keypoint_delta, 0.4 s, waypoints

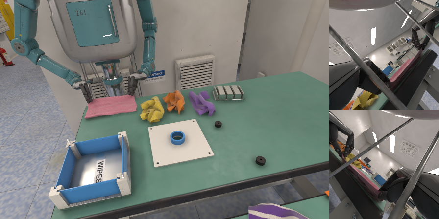R -427 472 803, 43 68 -59, 40 -73 -56, 0, tips 12 39 125, 19 49 125, 3 47 126. L -217 472 844, -25 69 -68, 23 73 65, 0, tips 14 -38 124, 20 -50 125, 5 -47 125. Base. Camera 503, -5 57 82, 100 8 0

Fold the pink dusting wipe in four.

R508447458487523528490528525t504518493i500487495m501495498 L496447461516522524516527520t503482493i500512495m500506497 B500500500
